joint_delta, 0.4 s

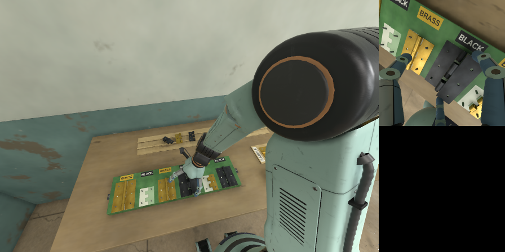R joints -13 16 136 47 24 58, 308 156 917, 0 33 -94, 0 -94 -33, 133, tips 0 -74 149, 67 32 147, -68 33 147. Torso joints 285. Base. Head -12 46. Camera 51 194 1538, 68 -14 -72, -20 -98 0

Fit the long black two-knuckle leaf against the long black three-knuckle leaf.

R497508493476497520485t500500500i482496503m518495503 B500500500 E500500
